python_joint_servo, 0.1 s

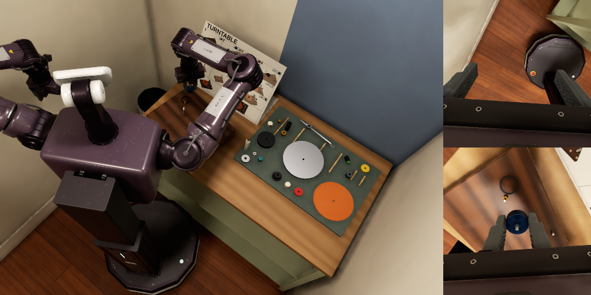R joints 114 28 -118 95 -72 20 126, 511 -133 165, -1 0 -100, 48 -88 -1, 30. L joints 3 132 -12 134 -53 24 136, 328 368 190, 0 0 -100, 0 -100 0, 110. Torso joints 758. Base. Camera -349 -334 1293, 47 2 -88, 15 -99 6
right.servo_j([1.989, 0.496, -2.053, 1.656, -1.260, 0.344, 2.197])
right.gripper.move(0.030)
left.servo_j([0.052, 2.307, -0.212, 2.343, -0.933, 0.418, 2.381])
left.gripper.move(0.110)
torso.move(0.758)
base.move(0.000, 0.000, 0.000)

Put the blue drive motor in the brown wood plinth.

right.servo_j([1.991, 0.503, -2.053, 1.664, -1.260, 0.342, 2.197])
right.gripper.move(0.021)
left.servo_j([0.057, 2.308, -0.211, 2.349, -0.934, 0.417, 2.387])
base.move(0.016, 0.020, 0.000)
